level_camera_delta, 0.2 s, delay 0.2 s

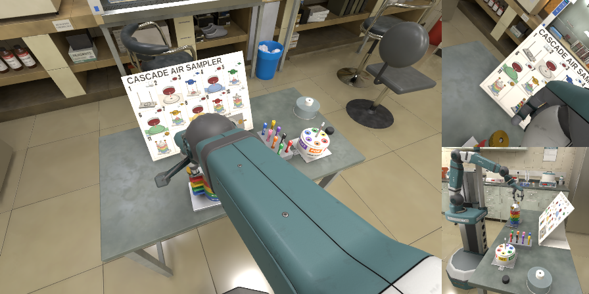R -76 426 279, 0 100 0, -44 0 90, 25, tips 15 19 125, 15 75 125, 7 44 74. Base. Head 70 52. Camera 1422, 0 79 62, 100 0 0

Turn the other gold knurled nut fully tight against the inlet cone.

R500506499500500500497t500503499i500498500m500500500 B500500500
